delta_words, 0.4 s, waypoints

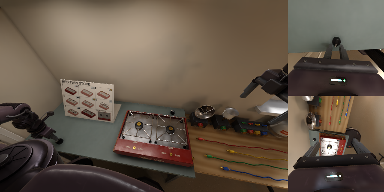R 412 277 225, 0 100 0, 8 0 -100, 110. L -572 627 256, 0 100 0, 95 0 -30, 23. Base. Camera 694, 0 70 71, 100 0 0

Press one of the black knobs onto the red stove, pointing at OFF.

R right 0 tipaway 0 L right 1 down 5 cw 2 B500500500
